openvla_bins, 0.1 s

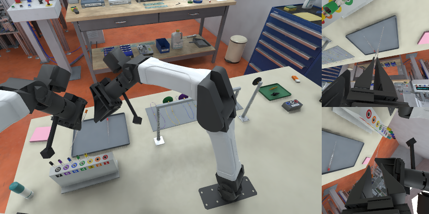R -211 42 587, -78 60 19, -19 6 -98, 28. L -293 75 601, 9 28 96, -95 -26 16, 6. Camera 647, 0 -70 -72

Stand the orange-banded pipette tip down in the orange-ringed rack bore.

123 120 130 119 126 130 96 130 129 125 132 131 131 17
